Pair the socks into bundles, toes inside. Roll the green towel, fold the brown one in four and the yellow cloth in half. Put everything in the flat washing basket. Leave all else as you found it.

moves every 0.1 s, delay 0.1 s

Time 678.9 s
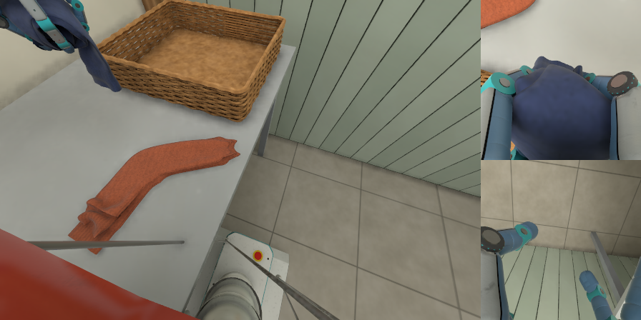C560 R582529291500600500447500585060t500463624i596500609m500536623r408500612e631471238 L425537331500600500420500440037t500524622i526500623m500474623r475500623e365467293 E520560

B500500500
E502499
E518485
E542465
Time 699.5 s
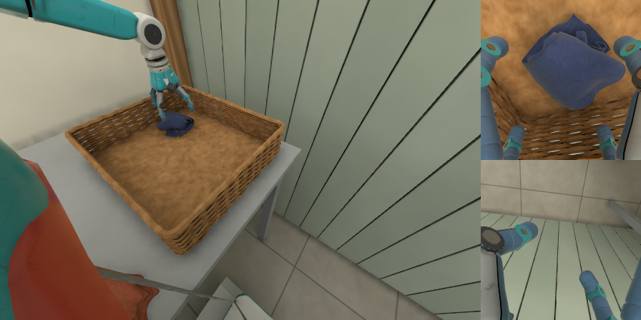C546 R595534261500600500475500597060t500463624i596500609m500536623r408500612e626476195 L442572384502600508473508404119t500566623i566500623m500434623r434500623e397491328 E537546

L500480469497510501500
L500481469498510501500
L500481469498511500500
L500481468497511500500
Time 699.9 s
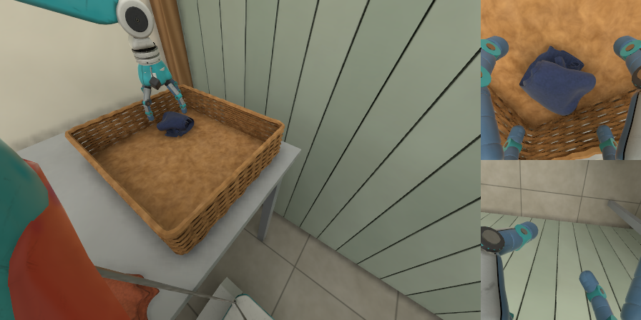C546 R595534261500600500475500597060t500463624i596500609m500536623r408500612e626476195 L442565372501600506460506408119t500566623i566500623m500434623r434500623e391485326 E537546

L500481468497511501500
L501480469497511501500
L500480469497510501500
L500482471498510501500
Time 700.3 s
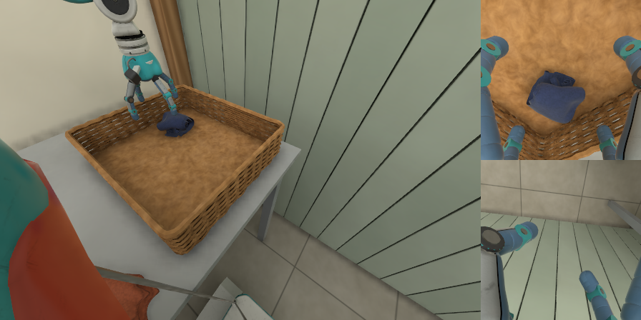C546 R595534261500600500475500597060t500463624i596500609m500536623r408500612e626476195 L442557358501600502446502416119t500566623i566500623m500434623r434500623e385476323 E537546

L500489482
L500495493499502500500
hold
hold
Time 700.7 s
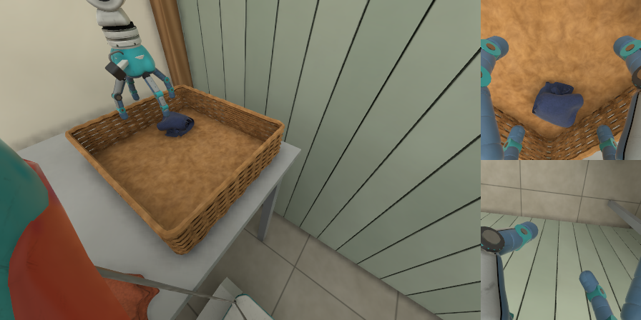C546 R595534261500600500475500597060t500463624i596500609m500536623r408500612e626476195 L442553352500600500439500420119t500566623i566500623m500434623r434500623e383471322 E537546

hold
L500499500
B497500502
B489500507
B478500515
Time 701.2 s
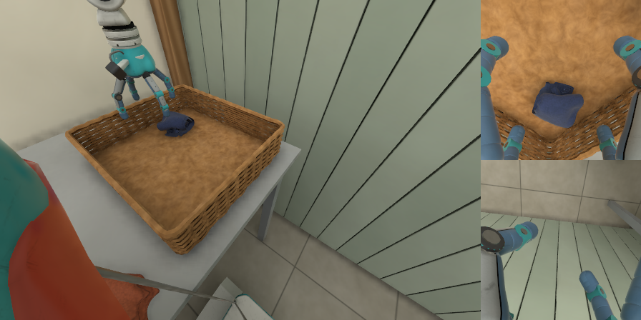C546 R595534261500600500475500597060t500463624i596500609m500536623r408500612e625476194 L442553352500600500439500420119t500566623i566500623m500434623r434500623e381471320 E537546

B467500523
L496498496 B457500531
R498498499 B449500539
B442500545
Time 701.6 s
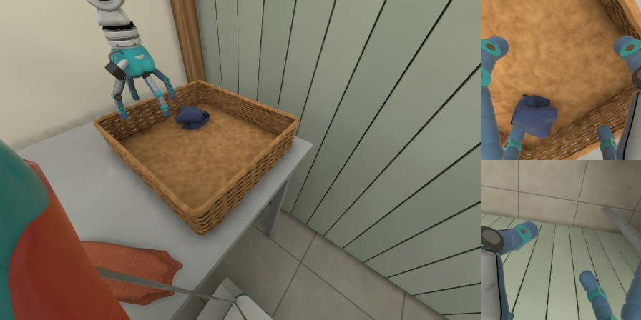C546 R595534261500600500474500597060t500463624i596500609m500536623r408500612e626476195 L442553352500600500440500420119t500566623i566500623m500434623r434500623e382471321 E537546

L499498499 B437500550
B435500554
B435501557
B437501559
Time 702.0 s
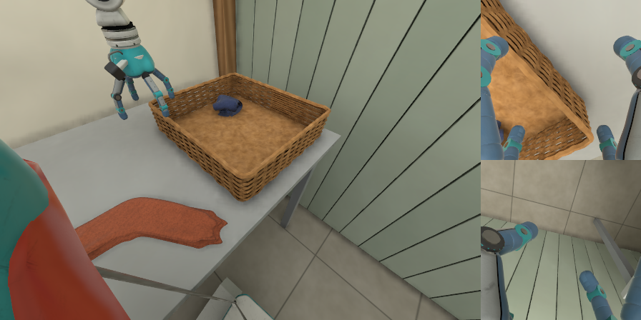C546 R595534261500600500475500597060t500463624i596500609m500536623r408500612e626476196 L442553352500600500440500420119t500566623i566500623m500434623r434500623e383471322 E537546

B442500560
B450501556
B459501549
B469501544
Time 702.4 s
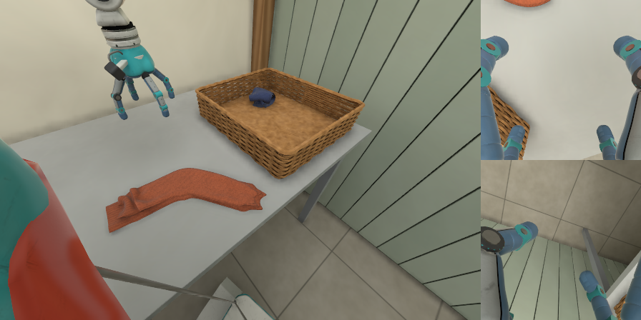C546 R595534261500600500475500597060t500463624i596500609m500536623r408500612e626476196 L442553352500600500439500420119t500566623i566500623m500434623r434500623e381471319 E537546

B481501535
hold
L502500502
R502500500
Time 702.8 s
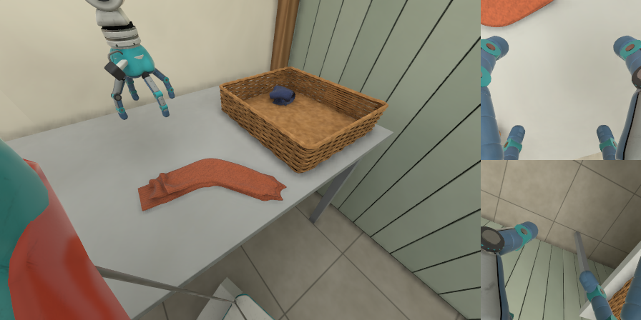C546 R595534261500600500475500597060t500463624i596500609m500536623r408500612e626476196 L442553352500600500439500420119t500566623i566500623m500434623r434500623e383471321 E537546

hold
hold
L499498499
hold
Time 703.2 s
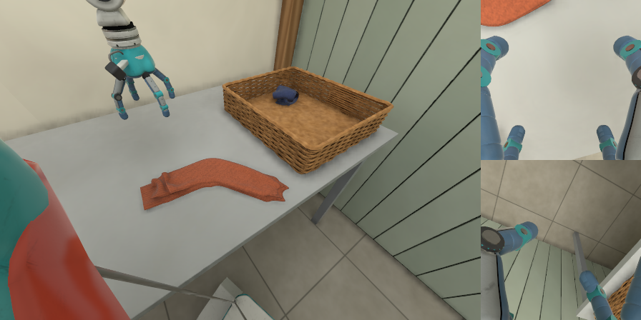C546 R595534261500600500474500597060t500463624i596500609m500536623r408500612e626476195 L442553352500600500439500420119t500566623i566500623m500434623r434500623e383471322 E537546

hold
hold
hold
Li501500500 B500500500
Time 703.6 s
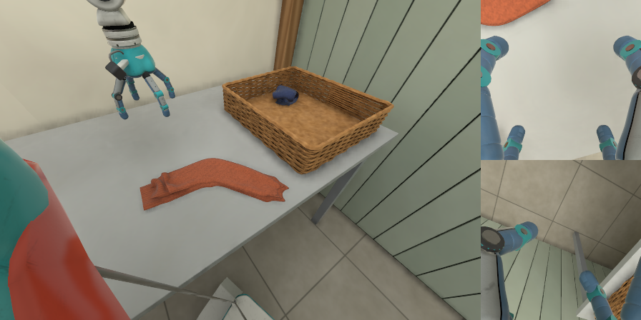C546 R595534261500600500475500597060t500463624i596500609m500536623r408500612e626476195 L442553352500600500440500420119t500566623i566500623m500434623r434500623e383471322 E537546

Lt500501500i506500499m500499500r494500499
Lt500503500i515500495m500497500r484500494
Lt500505500i524500490m500495500r480500492
Lt500505500i523500488m500495500r480500490
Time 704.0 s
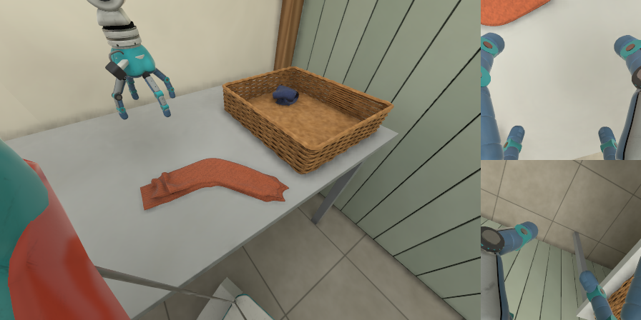C546 R595534261500600500475500597060t500463624i596500609m500536623r408500612e626476195 L442553352500600500439500420123t500568623i575500621m500432623r424500621e383471322 E537546

Li516500490r486500491
Lt500502500r492500494
Li503500497r494500495
Lr497500498
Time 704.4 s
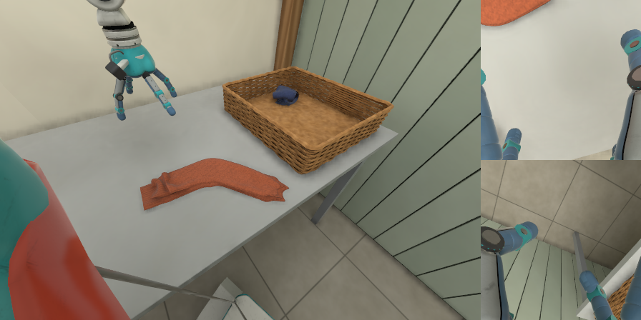C546 R595534261500600500475500597060t500463624i596500609m500536623r408500612e626476195 L442553352500600500439500420126t500572623i595500610m500428623r408500612e383471322 E537546

Lr498500499 E500503
Lr498500499 E500515
E500531
E500537
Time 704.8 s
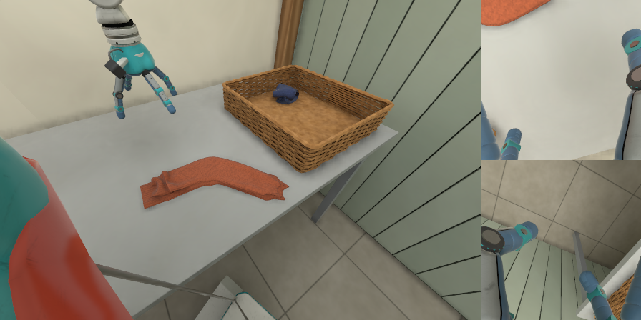C547 R595534261500600500474500597060t500463624i596500609m500536623r408500612e626475195 L442553352500600500439500420126t500573623i596500609m500428623r404500609e383471322 E537547

E500528
hold
hold
hold
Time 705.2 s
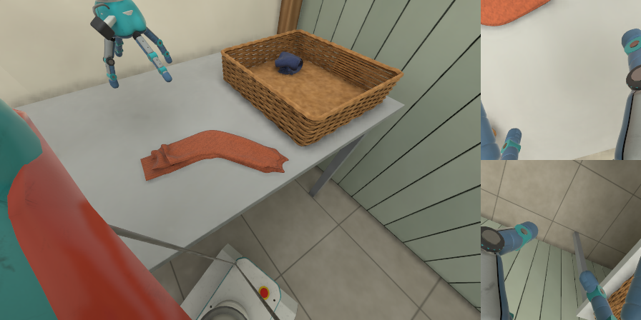C554 R595531263500600500474500597060t500463624i596500609m500536623r408500612e626473197 L442550354500600500440500420126t500573623i596500609m500428623r404500608e383469323 E537554

hold
hold
hold
L521502491500505500500t500497501m500502501
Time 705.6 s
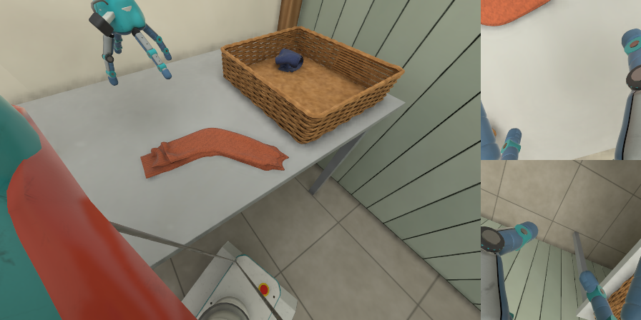C554 R595531263500600500474500597060t500463624i596500609m500536623r408500612e626473197 L442550354500600500440500420126t500573623i596500609m500428623r404500608e383468323 E537554

L542505482500511500500t500494502i499500501m500509503r501500501
L550506479500513501500t500496500i501500500m500504500r501500500
L549506479500513501500t500496499m500504499
L546507480500512501500m500502499r499500499
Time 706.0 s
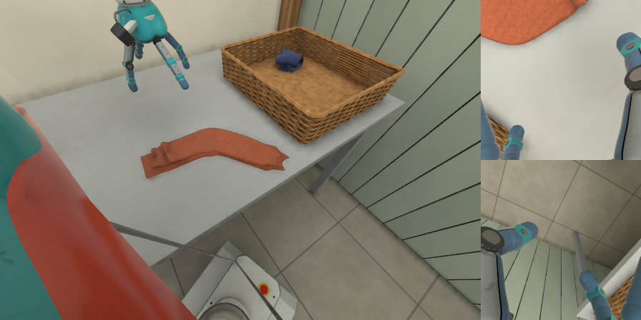C554 R595531263500600500474500597060t500463624i596500609m500536623r408500612e626473197 L459553347499600500428499430121t500568624i597500608m500434624r405500610e393482330 E537554

L544507480500512500500t500497499m500503499
L544507481500513500500t500496500m500504500
L542508482500513501500t500496500i501500499m500504500
L540508483500513501500t500496500m500505500
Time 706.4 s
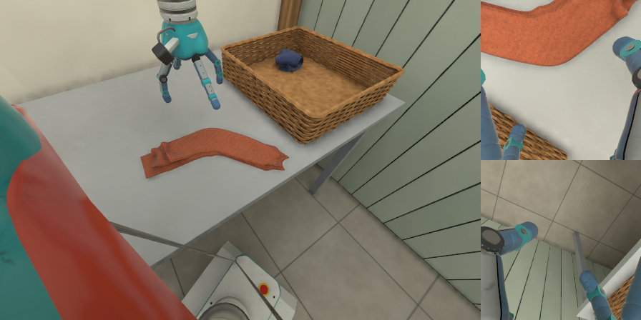C554 R595531263500600500474500597060t500463624i596500609m500536623r408500612e626473197 L476556340499600500418499443114t500564623i595500610m500437623r406500610e405492334 E537554

L539508483499513500500t500493500m500505500
L537508483500513500500t500496500m500505500
L535508484500512500500t500494500m500505500
L532508486500512500500t500493500m500505500
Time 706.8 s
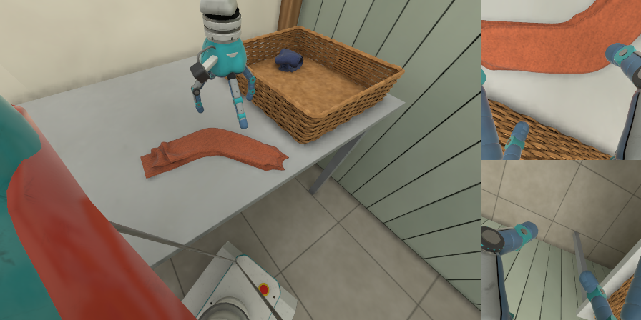C554 R595531263500600500474500597060t500463624i596500609m500536623r408500612e626473197 L493560333497600500408498460102t500558623i595500610m500442623r405500610e422500336 E537554

L531508486500513501500t500495500m500505500
L529508487500513501500t500494500m500505500
L527509488500513500500m500505500
L525509489500513500500t500494500m500505500
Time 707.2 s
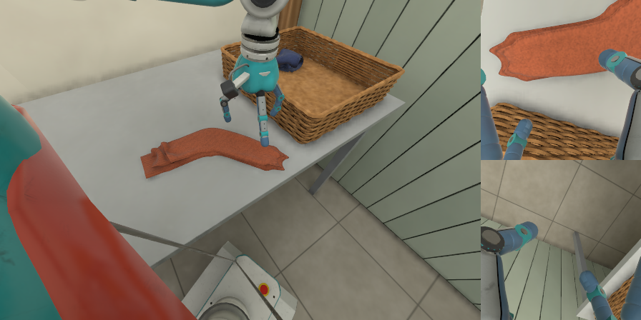C554 R595531263500600500474500597060t500463624i596500609m500536623r408500612e626473197 L507564327496600500402496478090t500551623i595500610m500448623r405500610e437504335 E537554

L523509489500512500500t500496500m500505500
L520509490500512500500t500494500m500505500
L518509492500513500500t500496500m500505500
L515510493500513500500t500496500m500505500
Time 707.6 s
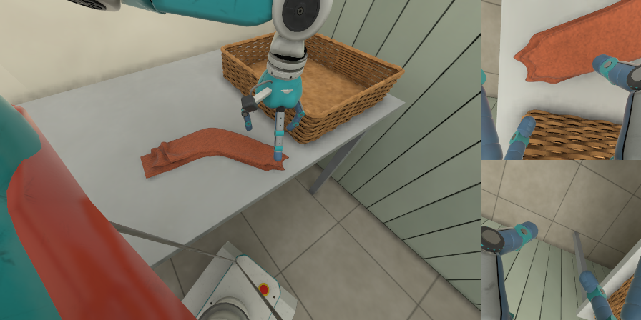C554 R595531263500600500474500597060t500463624i596500609m500536623r408500612e626473197 L518569323496600501400496500076t500544623i595500610m500454623r405500610e450506333 E537554

L513510494500512501500t500496500m500505500
L511510495500512501500t500495500m500505500
L509510496500513500500t500495500m500505500
L505510497500513500500t500495500m500505500
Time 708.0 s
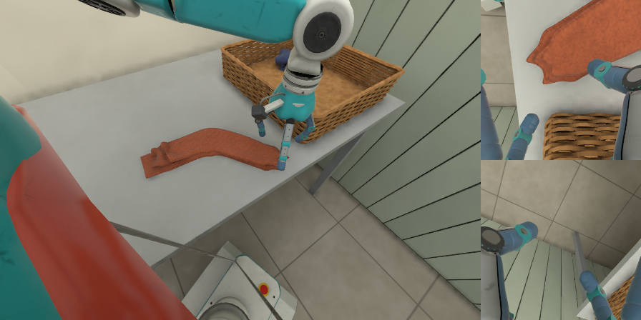C554 R595531263500600500474500597060t500463624i596500609m500536623r408500612e626473197 L523574321495600502401495516067t500540623i595500610m500459623r405500610e455507331 E537554

L503510498500512500500t500495500m500505500
L501510498500507500500m500505500
L500510499t500495499i501500499m500507499r499500499
L499511499t500490497i499500501m500515496r502500501
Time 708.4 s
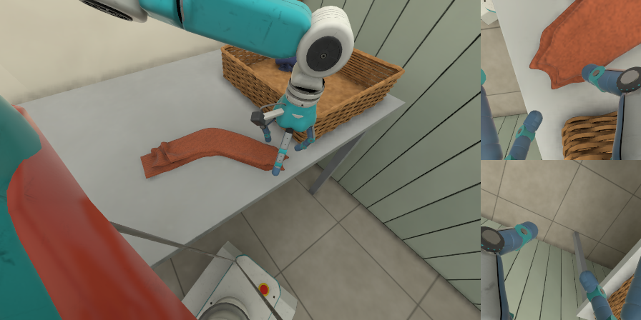C554 R595531263500600500474500597060t500463624i596500609m500536623r408500612e626473197 L525579320495600502405495532055t500533623i595500610m500465623r405500610e458509329 E537554

L498512499t500498500i501500499m500503500r499500499
L498513500500500500500t500503501i502500498m500497501r497500497
L499512500r497500497
L499512500r497500497
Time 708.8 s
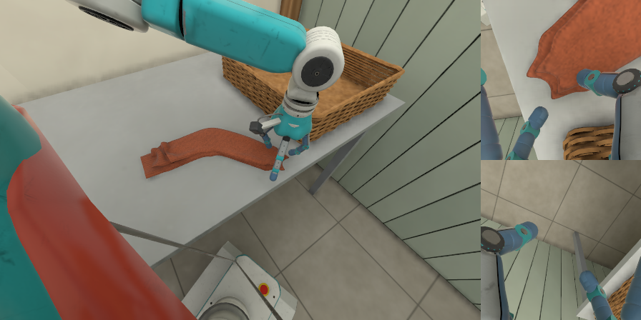C554 R595531263500600500474500597060t500463624i596500609m500536623r408500612e626473197 L525584320495600502405495532045t500530622i594500610m500471622r407500611e458510327 E537554

L499513500i503500497r497500497
L498514500
L497512500i502500498
L497507500500500501500t500496499i501500499m500506499r497500497
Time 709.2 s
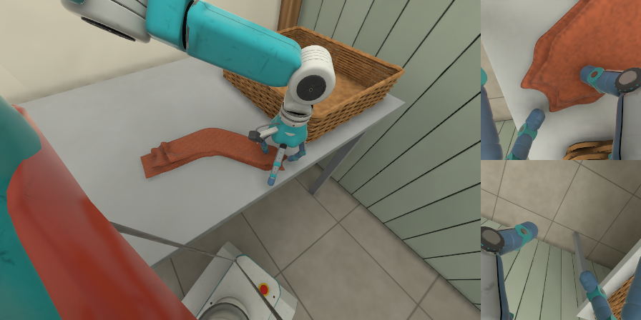C554 R595531263500600500474500597060t500463624i596500609m500536623r408500612e626473197 L524591320495600502405495532051t500532623i594500610m500468623r407500612e459513325 E537554

L497501500t500497500i502500498m500503500r496500497
L496500500t500496499i502500498m500506499
L496500501501500502500t500489497i499500500m500515495r499500499
L496500501t500482493i498500502m500526489r502500502
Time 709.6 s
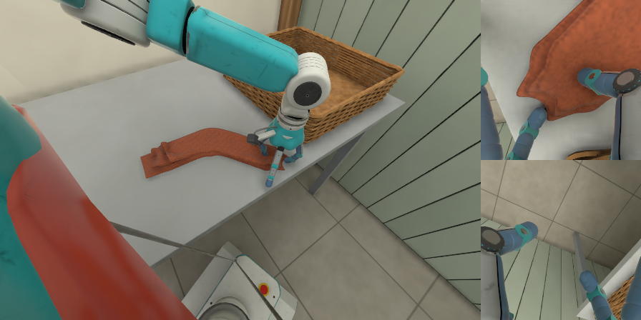C554 R595531263500600500474500597060t500463624i596500609m500536623r408500612e626473197 L523593320494600502405494532043t500528622i593500611m500472622r406500611e459514325 E537554

L498498500501500502500t500482492i495500504m500526487r506500505
L498498500501500502500t500486494i495500503m500518491r506500504
L498498500501500502500t500509506i506500495m500487509r495500495e503496502
L497498500501500502500t500511507m500486510r493500494
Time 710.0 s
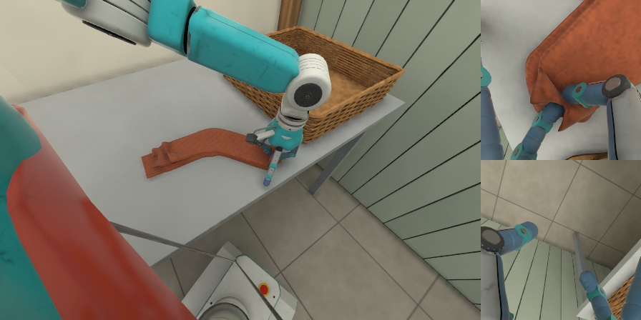C554 R595531263500600500474500597060t500463624i596500609m500536623r408500612e626473197 L522593321491600503406491532001t500511615i588500615m500496612r411500615e459513325 E537554

L497498500501500502500t500504504i504500497m500494506r496500497
L497499500500500503500t500501502i503500497m500494503r496500497
L498498500501500503500t500516504m500499502
L498498500501500503500t500533501m500498502
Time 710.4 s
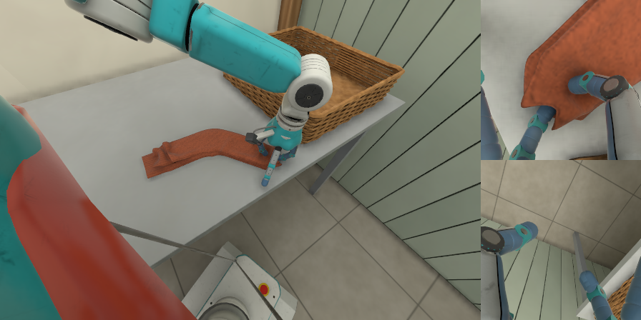C554 R595531263500600500474500597060t500463624i596500609m500536623r408500612e626473197 L521592321488599504406487532019t500518622i594500611m500485621r406500610e461512325 E537554

L497499501501500503500t500521499m500502501
L497499501502500504500t500501498
L497499501502500505500t500488499m500504501
L498499500502500506500t500488500
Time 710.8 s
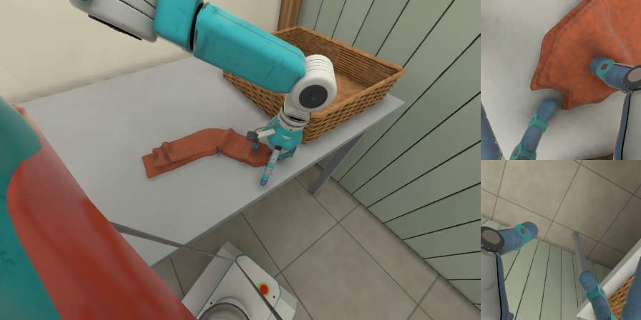C554 R595531263500600500474500597060t500463624i596500609m500536623r408500612e626473197 L520592321482598507407481532040t500539623i596500609m500485623r403500608e464512324 E537554

L498499500503500507500t500488500m500504501
L498499500503500509500t500488500m500503500
L498499500503500509500t500488500
L498499499502500506500t500487500
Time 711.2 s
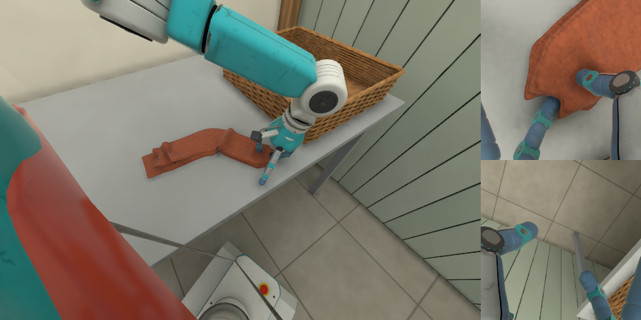C554 R595531263500600500474500597060t500463624i596500609m500536623r408500612e626473197 L519592322472596510410471531022t500525623i596500608m500490623r403500608e468512322 E537554

L499498499t500490500
Lt500495497i499500501m500511495r501500501
Lt500490493i496500503m500521488r504500503
Lt500485489i495500504m500529480r506500505
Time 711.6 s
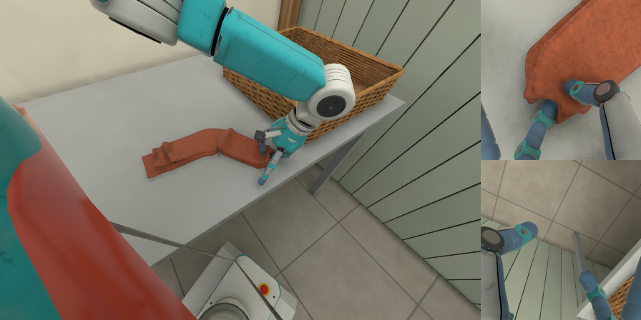C554 R595531263500600500474500597060t500463624i596500609m500536623r408500612e626473197 L519592322467594511411465530007t500513623i596500609m500492622r404500608e471511321 E537554

Lt500501501i501500499m500497502r499500499
Lt500492496i501500500m500509494r499500500
Lt500482490i497500502m500521483r503500502
Lt500478485i495500504m500527475r505500504
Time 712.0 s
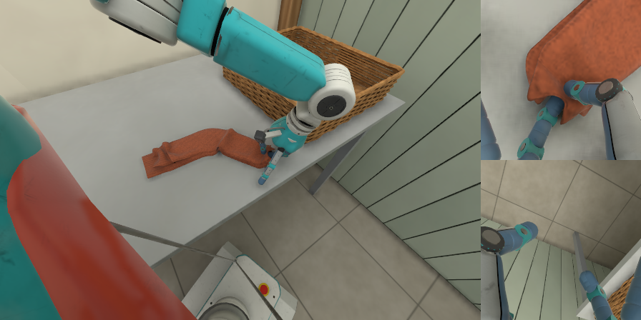C554 R595531263500600500474500597060t500463624i596500609m500536623r408500612e626473197 L519592322467594511411465530002t500513622i594500610m500498621r406500610e471511321 E537554

Li495500504r506500505
Li494500504r503500502
Lr502500501
Li494500504r502500501
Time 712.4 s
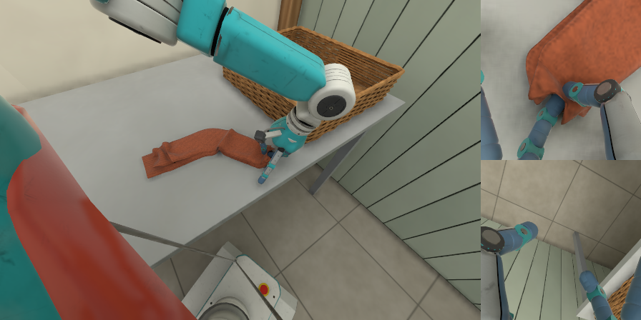C554 R595531263500600500474500597060t500463624i596500609m500536623r408500612e626473197 L519592322467594511411465530000t500511621i588500615m500498620r414500617e471511321 E537554

Li494500503r504500502
Li494500503r505500503
Li494500503r505500503
Li496500502r505500502
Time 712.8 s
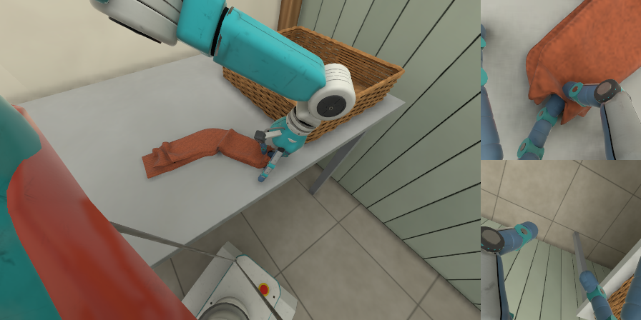C554 R595531263500600500474500597060t500463624i596500609m500536623r408500612e626473197 L519592322467594511411465530000t500511621i581500619m500498620r418500619e471511321 E537554

L503497499499501497500i496500502
L506495498498501494500i497500502r503500501
L506494497498501492500r503500501
L505494498497501492500
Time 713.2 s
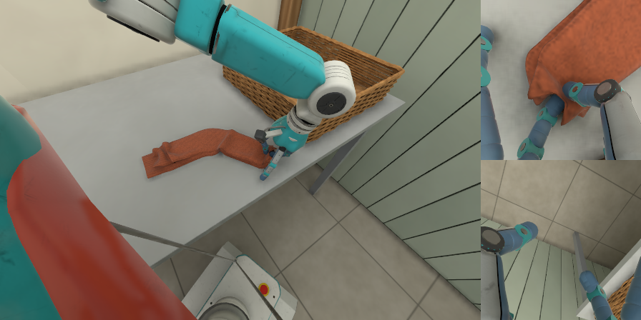C554 R595531263500600500474500597060t500463624i596500609m500536623r408500612e626473197 L521591321473596510410471532000t500511621i577500621m500498620r423500621e468511322 E537554

L504493498497502492500
L502493499497502492500i499500500
L500492499496501490500
L499492500495500488500
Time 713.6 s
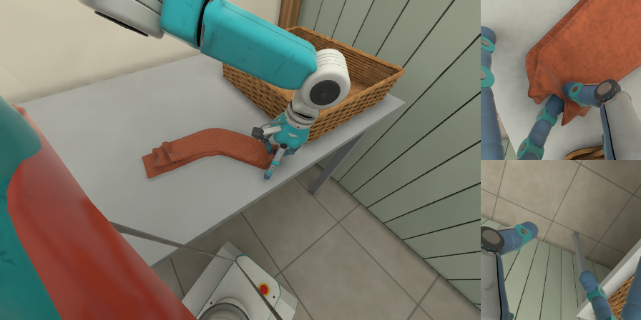C554 R595531263500600500474500597060t500463624i596500609m500536623r408500612e626473197 L522589321485599506408484535000t500511621i575500622m500498620r425500621e462511326 E537554

L497492500495500488500
L497491500495500487500
L497491500495500487500
L497491501496500488500
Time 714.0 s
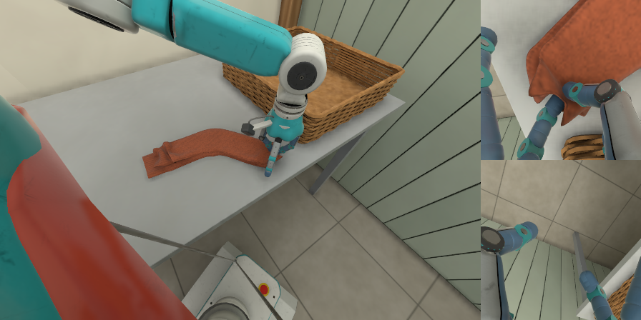C554 R595531263500600500474500597060t500463624i596500609m500536623r408500612e626473197 L522585321504600499407504536000t500511621i575500622m500498620r425500621e450511330 E537554

L497494500497500492500
hold
hold
hold
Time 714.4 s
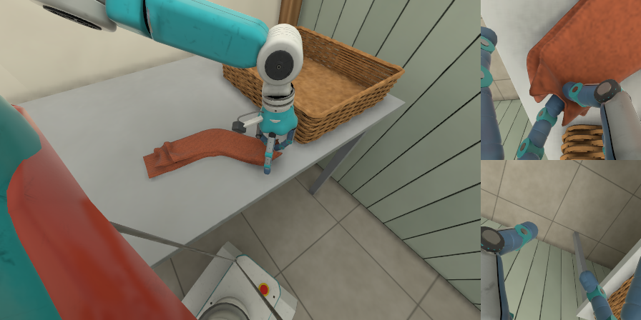C554 R595531263500600500474500597060t500463624i596500609m500536623r408500612e626473197 L522584321513599495407514535000t500511621i575500622m500498620r425500621e445511330 E537554

hold
hold
L495497502498501495500
L491496504496501489500
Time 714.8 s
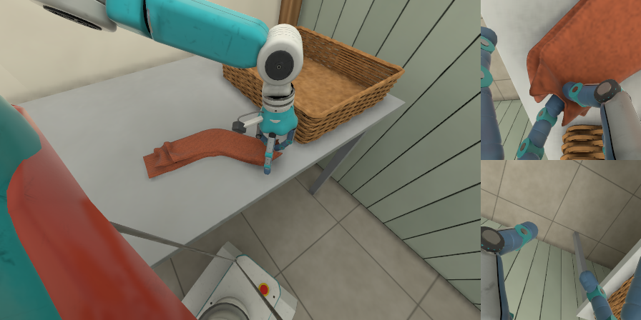C554 R595531263500600500474500597060t500463624i596500609m500536623r408500612e626473197 L522584321514599495408515535000t500511621i575500622m500498620r425500621e443511331 E537554

L488496505495501487500
L488496504494502487500
L488497504494502487500
L487498505495502487500
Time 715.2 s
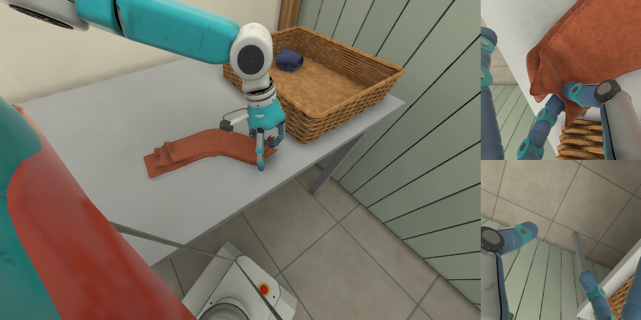C554 R595531263500600500474500597060t500463624i596500609m500536623r408500612e626473197 L518582323530595488412532535000t500511621i575500622m500498620r425500621e433511331 E537554

L487499505495501487500
L486500505494500487500
L486501505494500487500
L486502505495500487500
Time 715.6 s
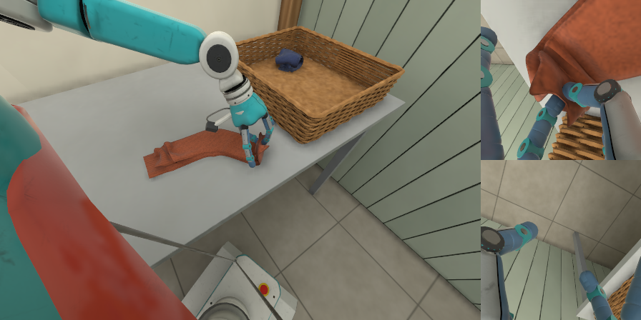C554 R595531263500600500474500597060t500463624i596500609m500536623r408500612e626473197 L512582325549584479422554533000t500511621i575500622m500497621r425500621e418510328 E537554

L486502505495500487500
L486502505495500488500
L487503504496500490500
L488504504497500492500
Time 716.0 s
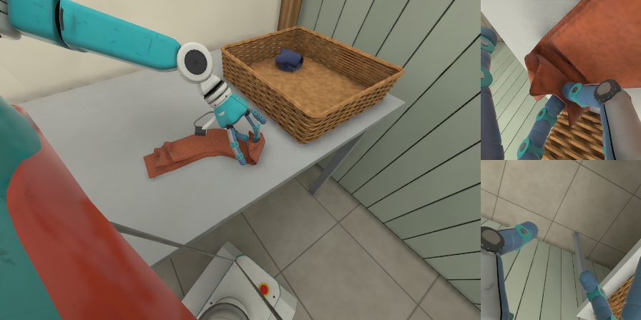C554 R595531263500600500474500597060t500463624i596500609m500536623r408500612e626473197 L507583328564572473433569528000t500511621i575500622m500497621r425500621e409513323 E537554

L489505504497500494500
L489506503497500495500
L490508503498500494500
L491508503498500494500e498509490
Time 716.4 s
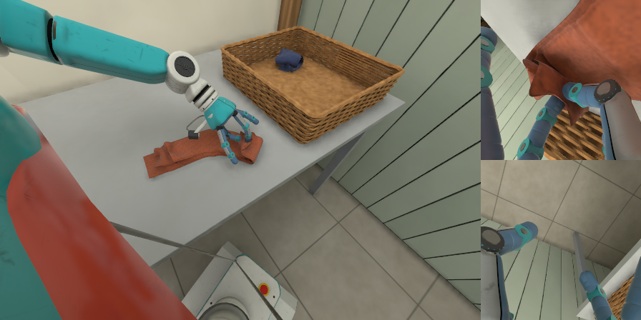C554 R595531263500600500474500597060t500463624i596500609m500536623r408500612e626473197 L502586330570565471440576525000t500511621i575500622m500497621r425500621e407517318 E537554

L494504501
hold
hold
hold
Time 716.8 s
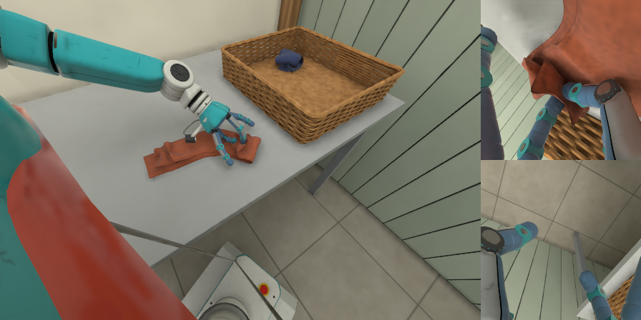C554 R595531263500600500474500597060t500463624i596500609m500536623r408500612e626473197 L500588330573562470443579524000t500511621i575500622m500497621r425500621e406518317 E537554

hold
Lt500481488m500526477
Lt500485491m500521483
Lt500487492m500519485
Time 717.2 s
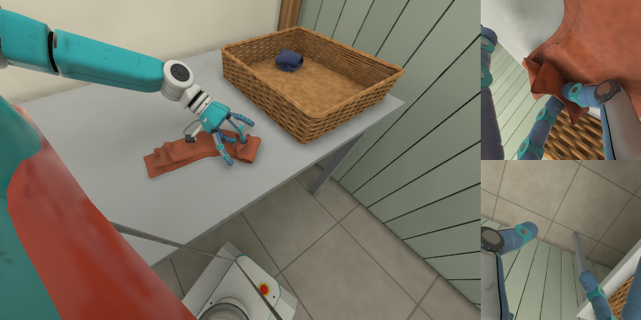C554 R595531263500600500474500597060t500463624i596500609m500536623r408500612e626473197 L500588330573562470443579524000t500511621i575500622m500497621r425500621e406518317 E537554

L500497500t500490495i505500498m500514490r496500498
Lt500497499i511500494m500501497r490500495
L499497499t500504502i515500491m500490502r485500491
L499497499i514500491m500489502r487500492
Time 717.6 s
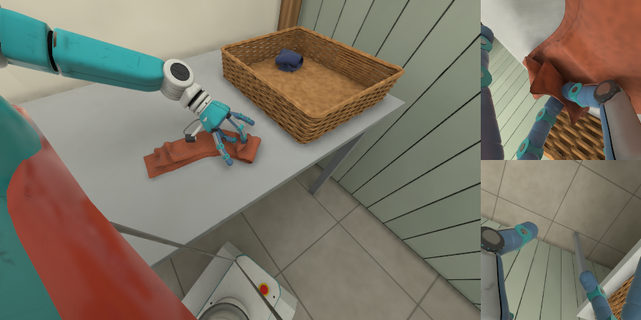C554 R595531263500600500474500597060t500463624i596500609m500536623r408500612e626473197 L500587330573562470443579524002t500510621i582500619m500495621r419500619e406518317 E537554

L499496500t500510502i510500493m500484502r490500493
L500496500t500504501i507500495m500493501
L498496501t500505500i504500496m500493500r495500496
L495495501501500501500t500503500r496500497
